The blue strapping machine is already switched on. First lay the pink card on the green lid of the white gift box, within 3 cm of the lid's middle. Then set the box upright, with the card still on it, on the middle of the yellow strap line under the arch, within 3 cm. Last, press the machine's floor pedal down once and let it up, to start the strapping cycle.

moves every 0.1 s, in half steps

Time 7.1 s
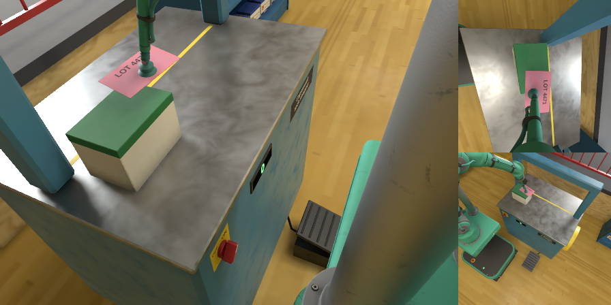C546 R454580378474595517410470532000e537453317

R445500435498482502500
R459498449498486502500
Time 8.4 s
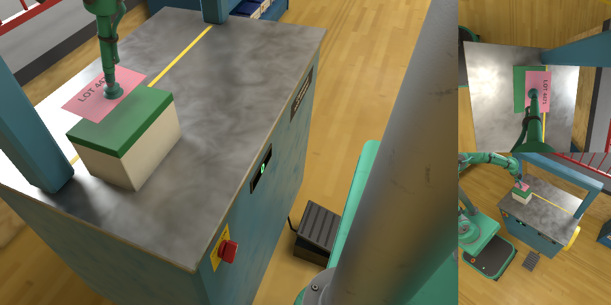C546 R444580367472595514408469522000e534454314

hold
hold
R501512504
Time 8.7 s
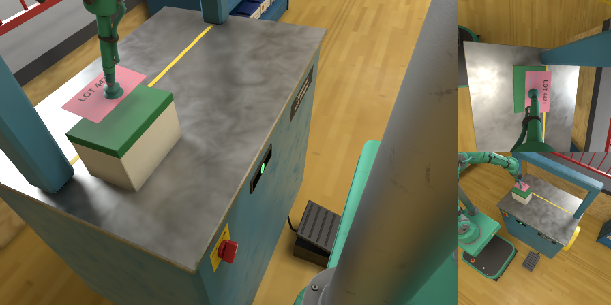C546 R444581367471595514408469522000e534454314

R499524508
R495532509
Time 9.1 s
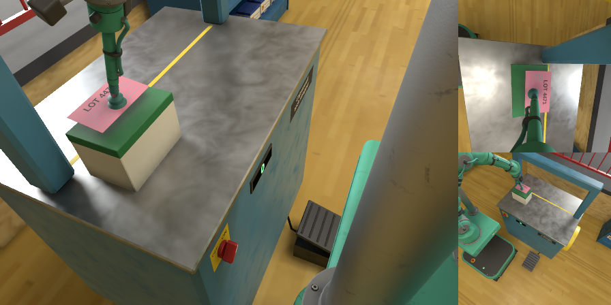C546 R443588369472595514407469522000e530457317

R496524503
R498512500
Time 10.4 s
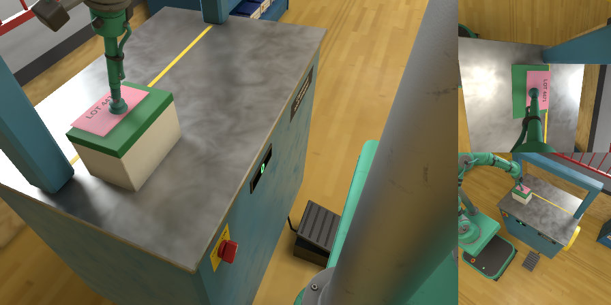C546 R444588368472595514407469522040e530457317

R538466481506502497500
R547472473508502497500
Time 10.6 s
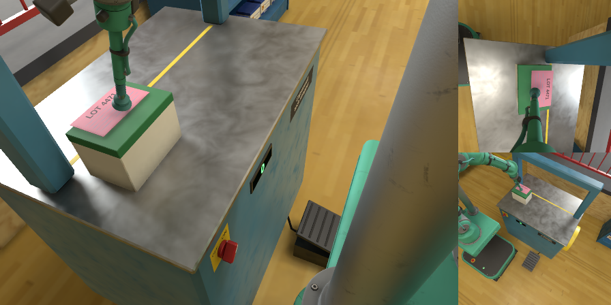C546 R448584366473595517407469522040e534454314

R548482471508502497500
R539490476505502495500
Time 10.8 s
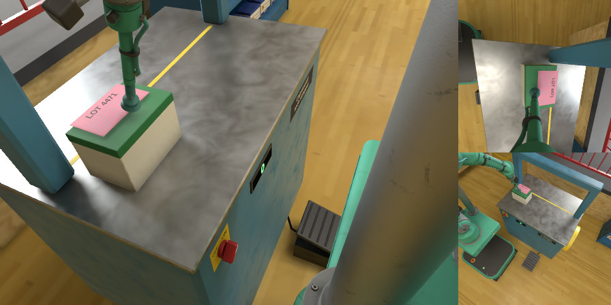C546 R453583362474594520407470522040e538452310

R526494484503502495500
R515498494
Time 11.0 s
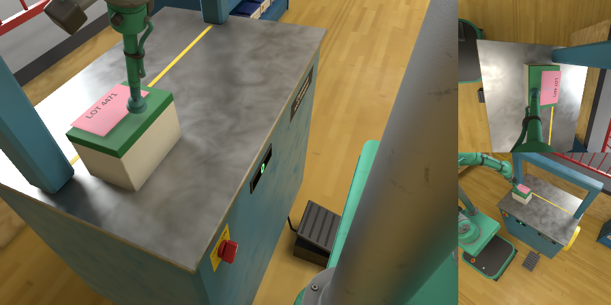C546 R455583361475595521407471522040e540451308

hold
hold
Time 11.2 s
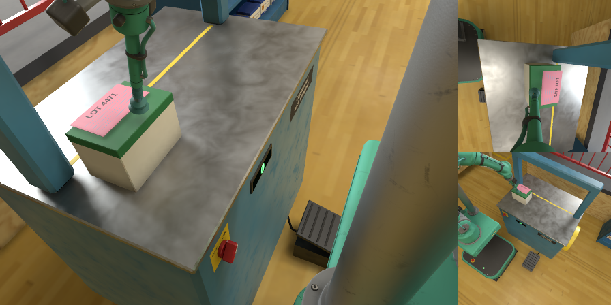C546 R456583361475595521407471522040e541450308

R500496500
R500498500500500500460
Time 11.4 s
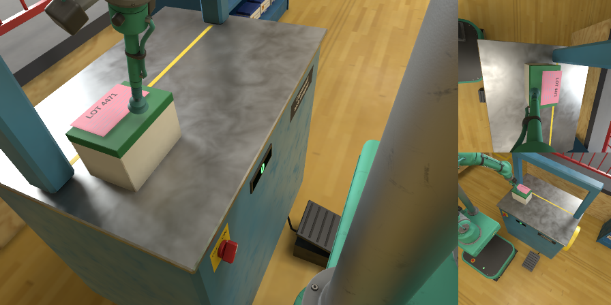C546 R455583361475595521407471522040e541450308

R496510501
R490522503
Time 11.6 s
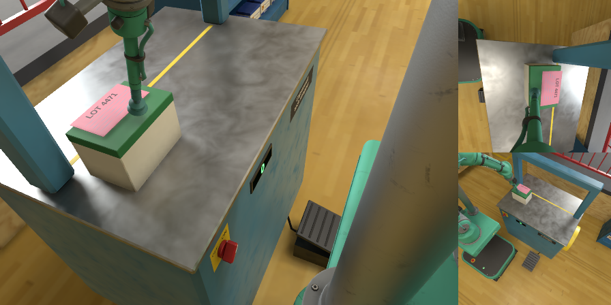C546 R455585361476595521407471522040e540451309

R487528506e472510514
R487528508e472510514
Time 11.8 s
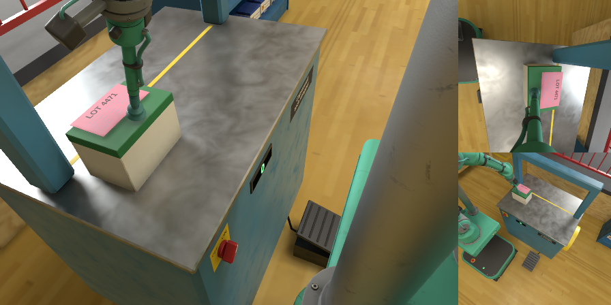C546 R453588362476595521407471522000e537452310

R489526510e476512513
R491522509e482514513
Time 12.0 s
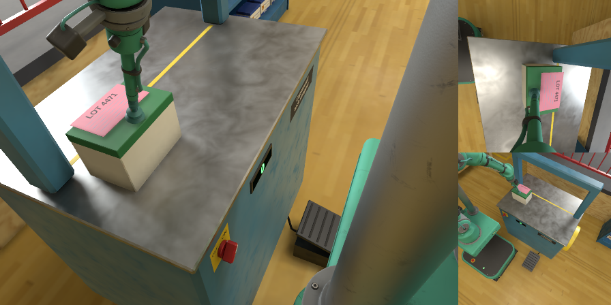C546 R451591363476595521407471522000e534454312

R497514505e491508507
Re496504503
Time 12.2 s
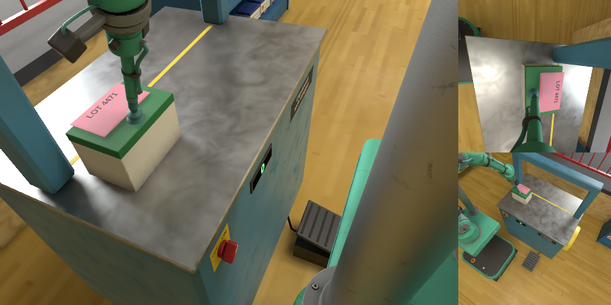C546 R451592363476595520407472522000e532455313

hold
hold
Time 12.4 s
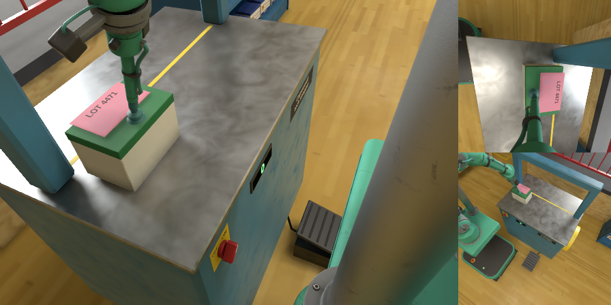C546 R451592363476595520407472522000e532455313

R500492502
R501480506
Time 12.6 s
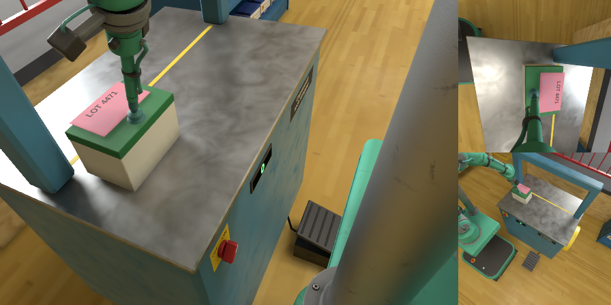C546 R451591363476595520407472523000e532455313

R500468516
R500466528
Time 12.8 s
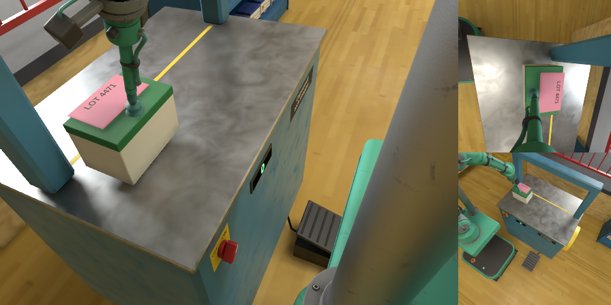C546 R451588366476595520407472522000e533454313

R498476547
R499490563
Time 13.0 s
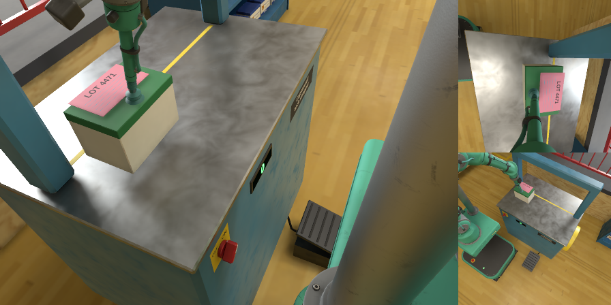C546 R451586371476595520407472522000e534454314

R498498575
R499498581
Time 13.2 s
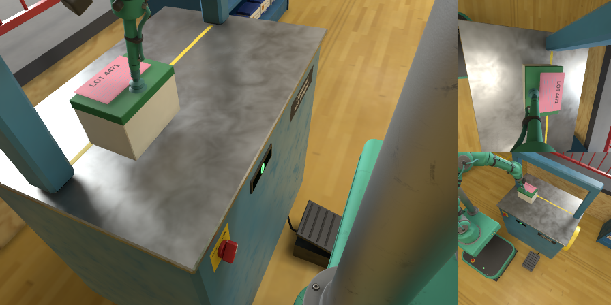C546 R451586380476595520407472522000e532455318

R499498583
R499498583
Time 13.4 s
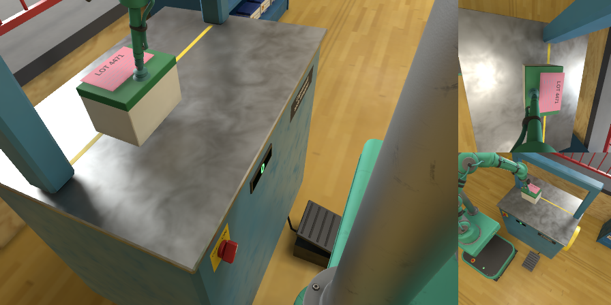C546 R451586389476595520407472522000e531458323

R499498581502500500500
R499498581
